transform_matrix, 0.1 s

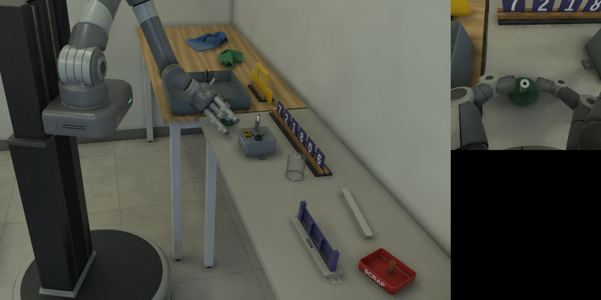R 483 352 40, 80 13 -59, 19 -98 3, 28, tips 0 -27 158, 30 125 157, 0 24 160, -30 125 157. Base. Camera 590 -1248 829, -6 86 -51, 99 10 4
matrix: 0.573 0.188 0.797 0.483 0.138 -0.982 0.132 0.352 0.808 0.034 -0.589 0.040; gripper: 0.028; thumb: 0.000 -0.027 0.158; index: 0.030 0.125 0.157; middle: 0.000 0.024 0.160; ring: -0.030 0.125 0.157
base: 0.000 0.000 0.000

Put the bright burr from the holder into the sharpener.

matrix: 0.574 0.188 0.797 0.483 0.138 -0.981 0.132 0.352 0.807 0.034 -0.590 0.040; gripper: 0.026; thumb: 0.000 -0.025 0.158; middle: 0.000 0.022 0.160
